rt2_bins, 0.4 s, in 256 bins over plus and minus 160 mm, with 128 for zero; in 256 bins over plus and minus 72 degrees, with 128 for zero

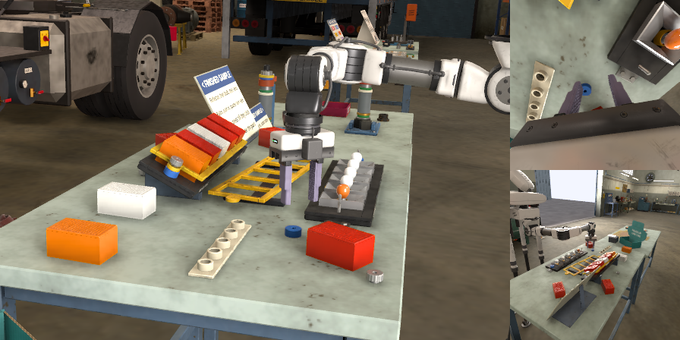R 633 359 60, -2 2 -100, -76 -64 0, 48. Base. Camera 464 1582 427, 20 -95 -25, -98 -21 4

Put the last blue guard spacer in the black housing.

0 129 163 121 126 127 135 143 128 128 128
